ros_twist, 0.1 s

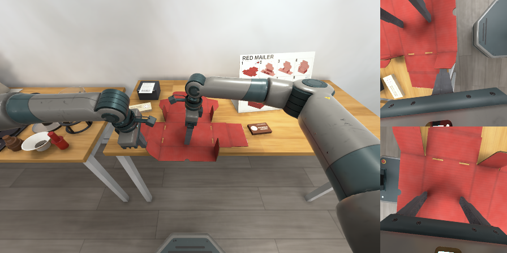R 597 14 16, 0 14 -99, 100 -1 0, 106. L 494 192 58, 24 -3 -97, -97 -5 -24, 0. Base. Head 0 46. Camera 132 0 545, 69 0 -72, 0 -100 0

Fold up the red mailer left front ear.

right_twist: {linear: {x: 0.000, y: 0.000, z: 0.000}, angular: {x: 0.00, y: 0.00, z: 0.00}}
right_gripper: {position: 0.106}
left_twist: {linear: {x: 0.009, y: -0.091, z: -0.007}, angular: {x: -0.46, y: 0.37, z: -0.11}}
left_gripper: {position: 0.000}
cmd_vel: {linear: {x: 0.000, y: 0.000}, angular: {z: 0.00}}
head: {pan: 0.00, tilt: 0.00}
